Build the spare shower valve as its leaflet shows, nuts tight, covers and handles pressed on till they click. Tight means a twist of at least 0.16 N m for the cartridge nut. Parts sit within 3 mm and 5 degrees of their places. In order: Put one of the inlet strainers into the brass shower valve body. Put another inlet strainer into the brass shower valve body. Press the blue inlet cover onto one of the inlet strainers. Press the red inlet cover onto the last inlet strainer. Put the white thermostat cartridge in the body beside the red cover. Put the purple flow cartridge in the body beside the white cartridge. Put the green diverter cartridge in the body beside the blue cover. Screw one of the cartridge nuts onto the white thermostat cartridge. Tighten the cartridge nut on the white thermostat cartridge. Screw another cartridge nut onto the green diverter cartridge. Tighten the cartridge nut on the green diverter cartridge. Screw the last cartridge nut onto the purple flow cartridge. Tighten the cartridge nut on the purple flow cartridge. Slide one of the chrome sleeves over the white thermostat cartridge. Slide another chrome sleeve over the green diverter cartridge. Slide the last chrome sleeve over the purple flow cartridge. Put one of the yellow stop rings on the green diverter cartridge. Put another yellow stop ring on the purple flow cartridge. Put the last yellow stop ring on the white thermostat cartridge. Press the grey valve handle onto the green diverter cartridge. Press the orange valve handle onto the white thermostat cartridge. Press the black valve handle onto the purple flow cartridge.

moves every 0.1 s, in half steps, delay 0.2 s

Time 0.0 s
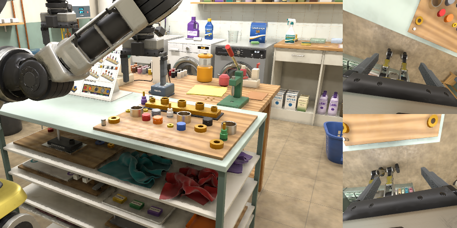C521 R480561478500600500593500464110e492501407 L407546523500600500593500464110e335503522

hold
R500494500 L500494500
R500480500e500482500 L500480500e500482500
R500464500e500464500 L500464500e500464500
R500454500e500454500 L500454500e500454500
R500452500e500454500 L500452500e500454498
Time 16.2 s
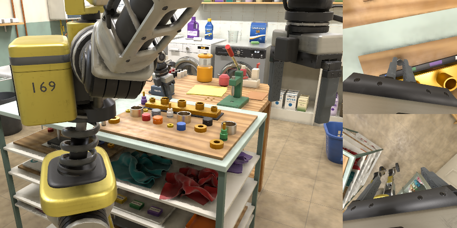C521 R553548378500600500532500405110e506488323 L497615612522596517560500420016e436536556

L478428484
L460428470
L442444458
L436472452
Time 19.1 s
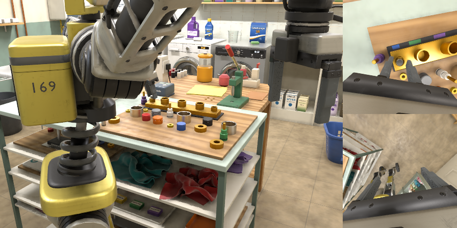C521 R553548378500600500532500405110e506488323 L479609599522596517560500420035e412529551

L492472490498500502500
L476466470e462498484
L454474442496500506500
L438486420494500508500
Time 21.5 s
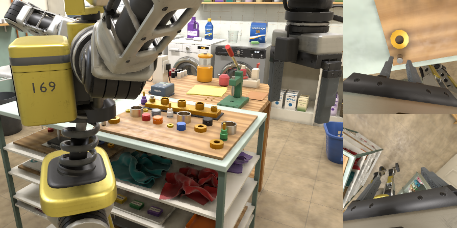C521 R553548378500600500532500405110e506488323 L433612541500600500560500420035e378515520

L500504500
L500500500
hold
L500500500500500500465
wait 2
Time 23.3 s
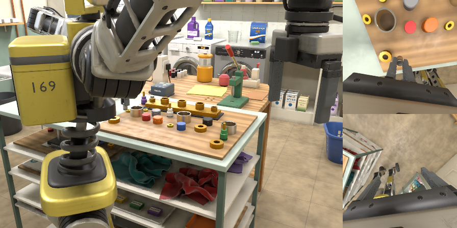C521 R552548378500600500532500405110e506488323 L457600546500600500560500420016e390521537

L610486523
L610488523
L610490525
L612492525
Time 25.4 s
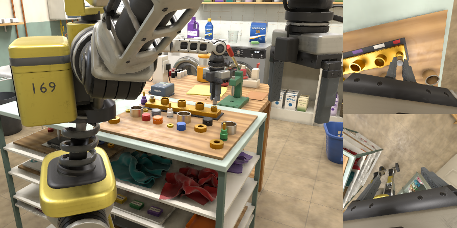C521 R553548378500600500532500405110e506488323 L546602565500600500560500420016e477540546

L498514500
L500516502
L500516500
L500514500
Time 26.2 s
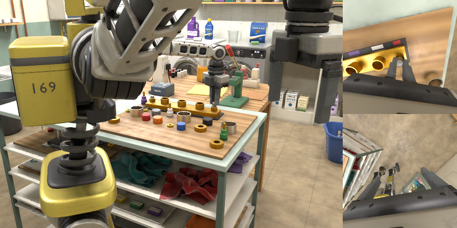C521 R552548378500600500532500405110e506488323 L546607565500600500560500420016e477542546

hold
hold
L500502500500500500537
hold
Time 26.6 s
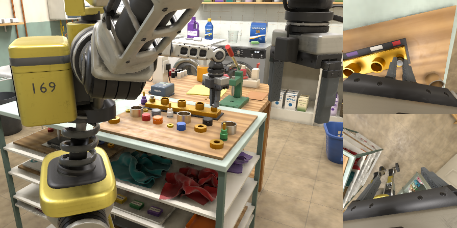C521 R552548378500600500532500405110e506488323 L546609565500600500560500420016e477543546

hold
hold
L500496500
L498482498500502500500
L490468490
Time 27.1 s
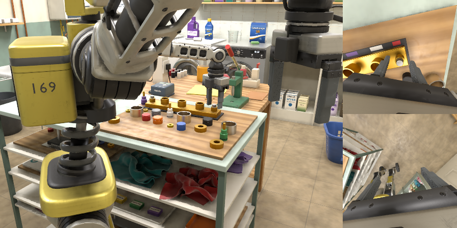C521 R552548378500600500532500405110e506488323 L546609565500600500560500420053e477543546

L468468470500506500500
L446478450500512500500e432484532
L432490436500516500500e422484532
L428498430500518502500
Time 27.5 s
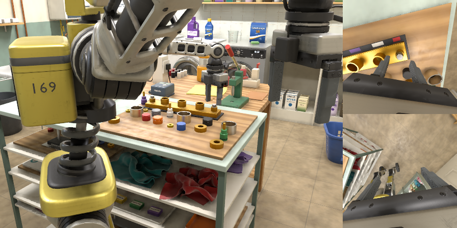C521 R553548378500600500532500405110e506488323 L543604562500600500558500419053e472541549

L426506428498520502500
L428508430498520500500
L428514432498518500500
L432516436498516502500
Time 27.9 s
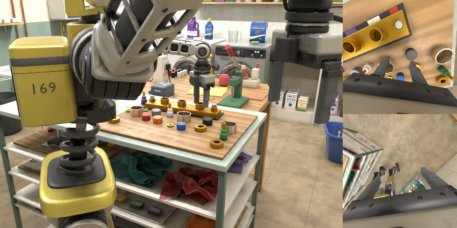C521 R553548378500600500532500405110e506488323 L528603548500600501547500412053e457539554

L442522444498514502500
L456524456500512502500
L470526472500508502500
L482524484498504500500
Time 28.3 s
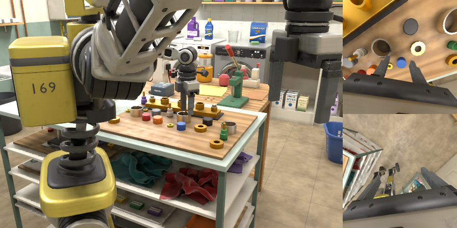C521 R552548378500600500532500405110e506488323 L514606535500600500536500407053e446539556

L492514492
hold
hold
hold
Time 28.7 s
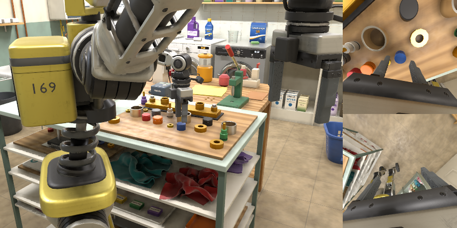C521 R553548378500600500532500405110e506488323 L509611531500600500532500405053e444539556

L502518500
L502536500
L500540500
L500532500e510504498
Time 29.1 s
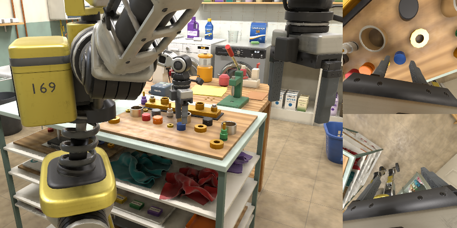C521 R552548378500600500532500405110e506488323 L510613531500600499532499405053e444540556

L500518500
hold
hold
hold
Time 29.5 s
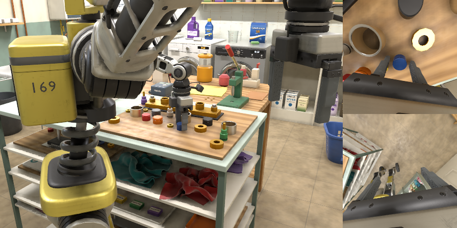C521 R553548378500600500532500405110e506488323 L510619531500600500532500405053e446541556

L500500500502500500460
L500500500502500500460
L500500498500500500460
L500500500500500500490
L500496500500500500490
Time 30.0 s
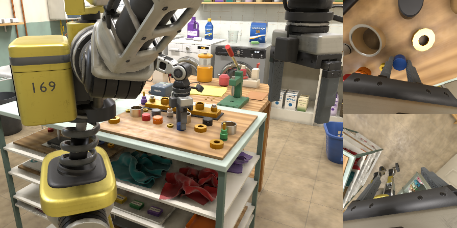C521 R553548378500600500532500405110e506488323 L510619531500600500532500405034e446541556

L498478502500500500490
L496454506
L488436526
L478428550
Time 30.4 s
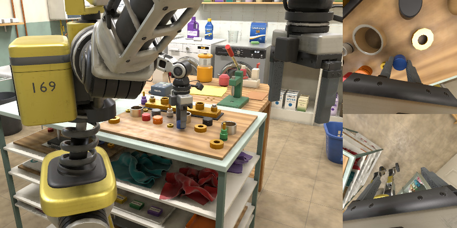C521 R553548378500600500532500405110e506488323 L509616531500600500532500405034e445541556

L466434570
L460448584
L457462594
L455472598
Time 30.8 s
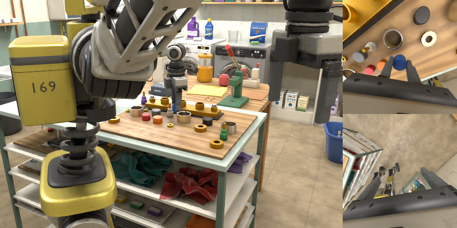C521 R553548378500600500532500405110e506488323 L505603540500600500532500405034e436535556

L455480598
L455486600
L453492600
L453498600
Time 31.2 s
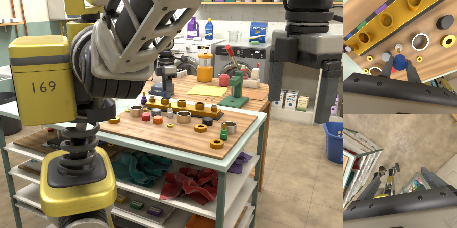C521 R552548378500600500532500405110e506488323 L495596564500600500532500405034e424531555

L455504600
L457510596
L462518584
L468526568
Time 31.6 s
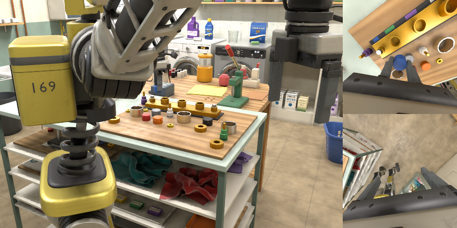C521 R552548378500600500532500405110e506488323 L485596585500600500532500405034e421530554

L480530544
L490528524
L496516510
hold
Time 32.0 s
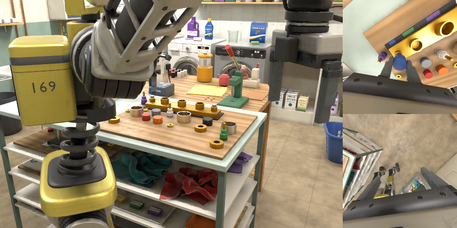C521 R552548378500600500532500405110e506488323 L479601598500600500532500405034e423531555

hold
hold
L500518498
L500532498
L500532498
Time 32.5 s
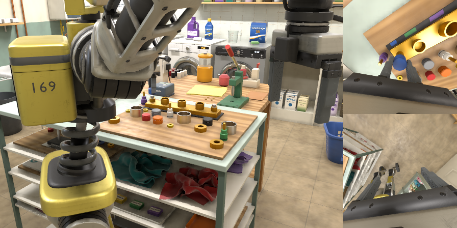C521 R552548378500600500532500405110e506488323 L479603599500600500532500405034e424532555

L500522500
L500516500
L500514500
L500512500
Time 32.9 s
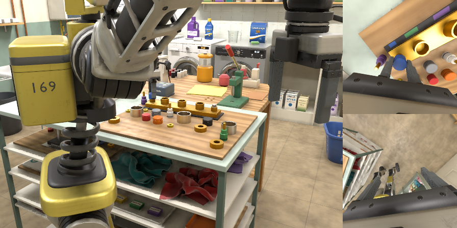C521 R553548378500600500532500405110e506488323 L479608598500600500532500405034e425533555

L500510500
L502506500
L502500500
hold
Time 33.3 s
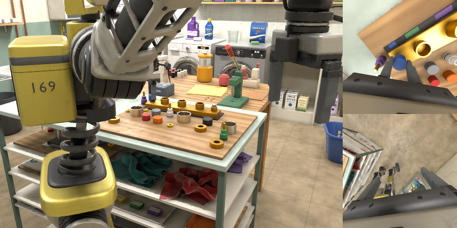C521 R552548377500600500532500405110e506488323 L479610598500600500532500405034e425533555

hold
hold
L502500500500500500519
hold
L500500500
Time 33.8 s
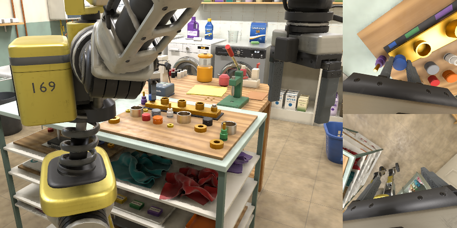C521 R552548378500600500532500405110e506488323 L479610598500600500532500405034e425533555

hold
L498488500
L500468500
L498458480500506500500
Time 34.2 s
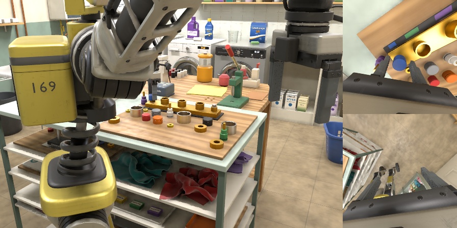C521 R553548378500600500532500405110e506488323 L479610598500600500532500405053e425533555

L494462442500514500500
L490478412500522500500
Re500500500 L489496398498526500500e448486482
L489512394498526500500
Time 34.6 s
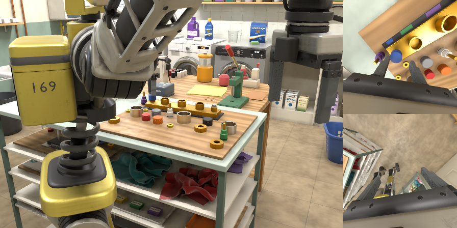C521 R553548378500600500532500405110e506488323 L478603593500600501528500404053e420530554

L489520396498526500500
L487526404498524502500
L492528420498520500500
L494528440498514500500
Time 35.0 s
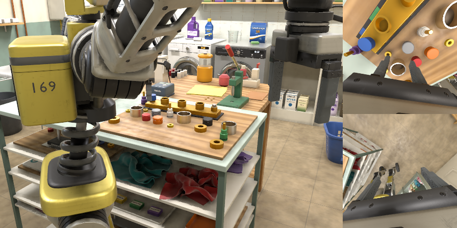C521 R553548378500600500532500405110e506488323 L476604571500600501509501400053e410527550

L496526460500510500500
L498518478500506500500
hold
L500502498
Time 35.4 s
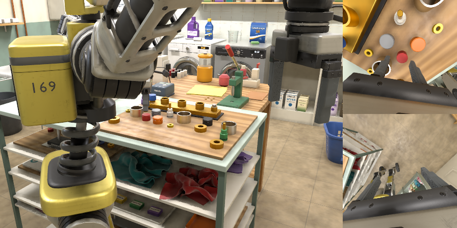C521 R553548378500600500532500405110e506488323 L474609559500600500498500400053e408526549

hold
hold
L500518500
L500536500
L500540500
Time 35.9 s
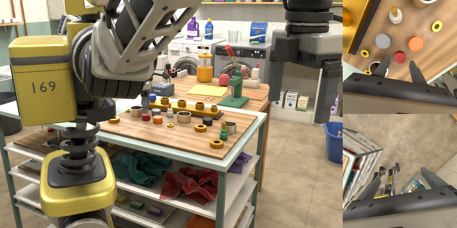C521 R553548378500600500532500405110e506488323 L474611557500600500496500400053e408526549

L500532500
L500518500
hold
hold
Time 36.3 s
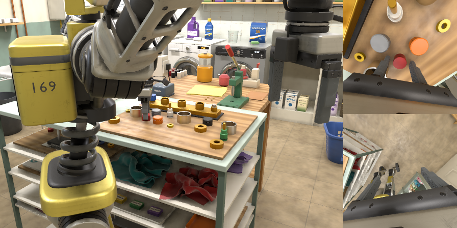C521 R553548378500600500532500405110e506488323 L474618557500600500496500400053e411528551

L500500500
L500500500500500500460
L500500500500500500460
L500500500500500500460
L500500500500500500490
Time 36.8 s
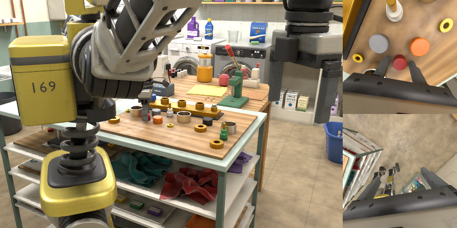C521 R553548378500600500532500405110e506488323 L474619557500600500496500400051e412528551

L500496500500500500490
L500478500500500500490
L504454500
L516432502
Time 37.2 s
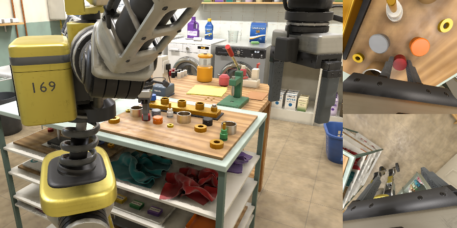C521 R553548378500600500532500405110e506488323 L474619557500600500496500400034e412528551

L534420504
L562428508
L588446512
L604466513
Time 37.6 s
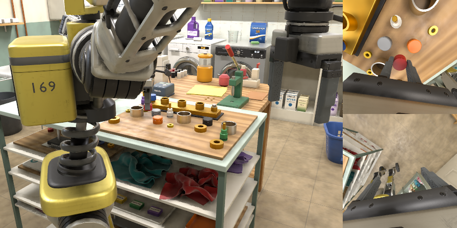C521 R552548378500600500532500405110e506488323 L477605557500600500496500400034e410527550

L610480513
L610488513e604522519
L610494513e604518509
L610500515e606516501
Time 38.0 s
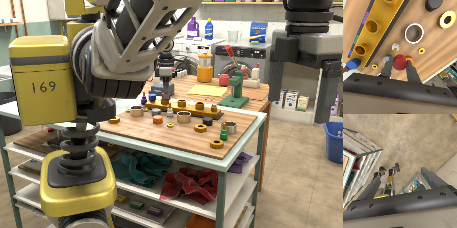C521 R553548378500600500532500405110e506488323 L498597560500600500496500400034e427532555

L608508513e610514493
L608510513
L604514513
L592518513
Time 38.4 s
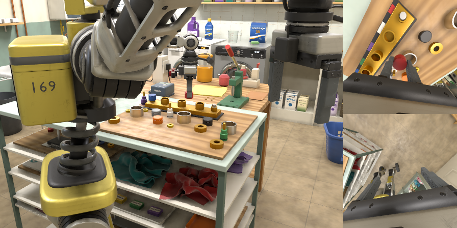C521 R552548378500600500532500405110e506488323 L522597562499600499496499400034e450536556

L576520512
L554520508
L534520506
L514514504
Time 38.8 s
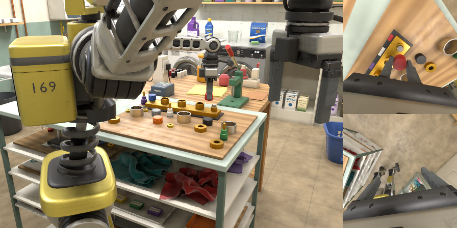C521 R553548378500600500532500405110e506488323 L541600564499600499496499400034e471539549

L504506502
hold
hold
L500516502
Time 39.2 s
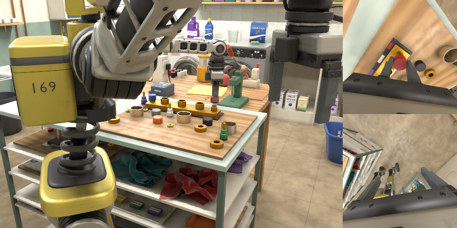C521 R552548378500600500532500405110e506488323 L546603565500600500496500400034e477540547

L498530502
L498530500
L500522500
L500516500
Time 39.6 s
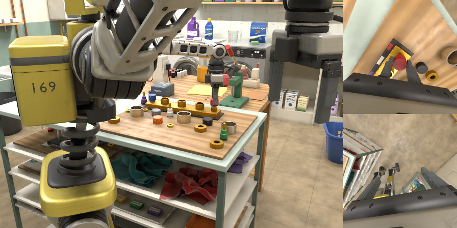C521 R553548378500600500532500405110e506488323 L546607565500600500496500400034e477542546

L500516500
L500514500
L500510500
L500504500
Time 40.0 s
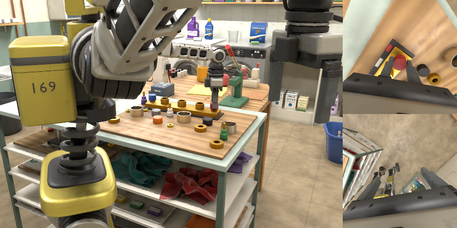C521 R552548378500600500532500405110e506488323 L546610565500600500496500400034e477543546

L500500500
hold
hold
L500498500500500500514
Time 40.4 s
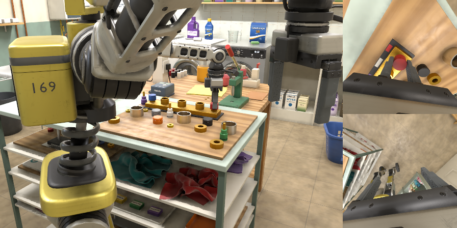C521 R553548378500600500532500405110e506488323 L546610565500600500496500400034e477543545

L500498500500500500512
hold
hold
L500496502
L498478502
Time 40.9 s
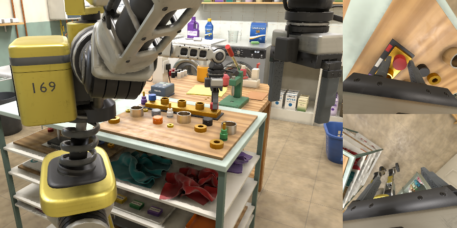C521 R553548378500600500532500405110e506488323 L546610565500600500496500400046e477543546

L490460500
L454456498e446472532
L418462496
L392474497
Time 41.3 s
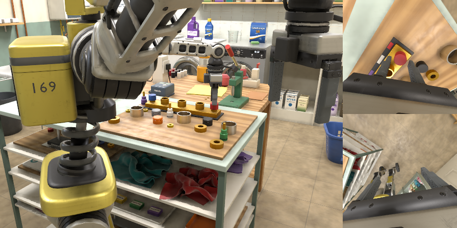C521 R553548378500600500532500405110e506488323 L544604565500600500496500400046e476542547

L388482497
L388490497
L390494495
L400500497
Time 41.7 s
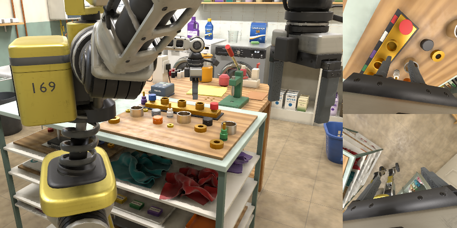C521 R552548378500600500532500405110e506488323 L522599565500600501496501400046e454537555

L416506496
L440512496
L462516498
L480512500
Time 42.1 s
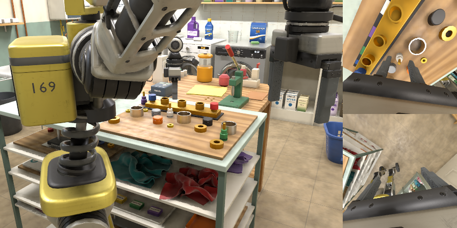C521 R552548378500600500532500405110e506488323 L503599564500600501496501400046e433534556

hold
hold
hold
L500516500500500500493
L500534498
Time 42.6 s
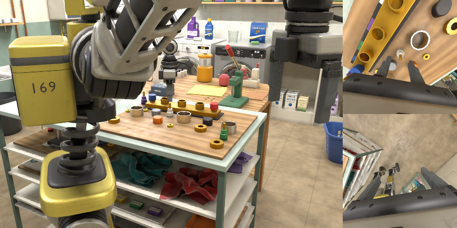C521 R553548378500600500532500405110e506488323 L499601564500600500496500400046e428533556

L500546498
L500548500
L500542500
L500532500
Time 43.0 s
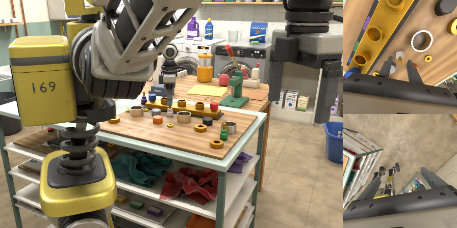C521 R553548378500600500532500405110e506488323 L499607564500600500496500400039e429534556

L500516500
hold
hold
L500500500500500500461
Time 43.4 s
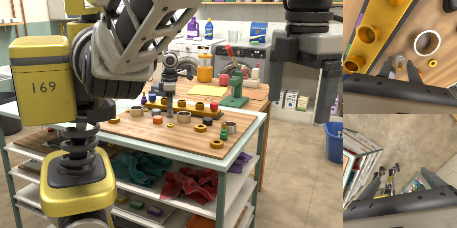C521 R553548378500600500532500405110e506488323 L499614564500600500496500400039e431536556

hold
hold
hold
L500496500
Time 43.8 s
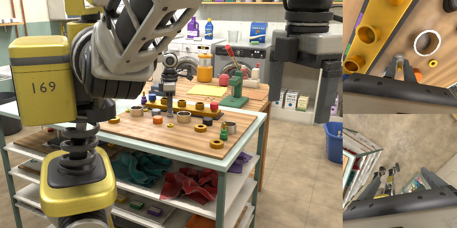C521 R553548378500600500532500405110e506488323 L499614564500600500496500400020e431536556

L504480502
L510460504
L526440506
L544430512
L566434518e558496506
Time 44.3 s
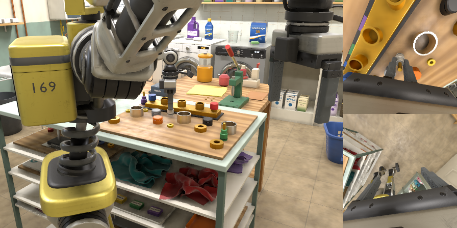C521 R552548378500600500532500405110e506488323 L500610564500600500496500400020e431535556

L580444522
L588460524
L588478524
L578498520
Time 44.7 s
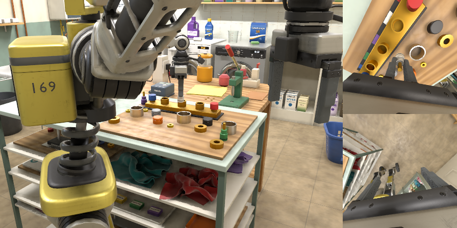C521 R552548378500600500532500405110e506488323 L513596568500600500496500400020e442534557

L562516516
L538526512
L518528506
L506518502
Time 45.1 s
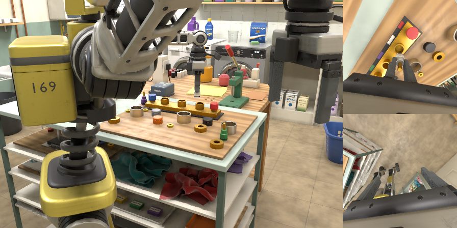C521 R553548378500600500532500405110e506488323 L529595572500600500496500400020e459536554

hold
L500500500
hold
hold
